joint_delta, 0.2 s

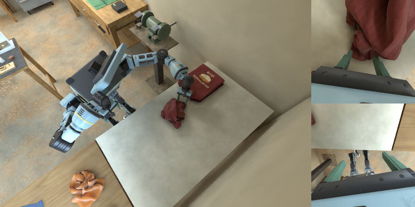R joints 153 37 -81 121 -53 100 -90, 342 -130 278, 0 0 -100, 0 -100 0, 110. L joints 125 52 -98 72 112 -75 -63, 617 345 52, 6 -35 -94, -99 -17 0, 62. Torso joints 333. Base. Camera 897 -256 1215, -34 34 -88, 79 61 -7

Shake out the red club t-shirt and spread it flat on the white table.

L494498500501498506501500
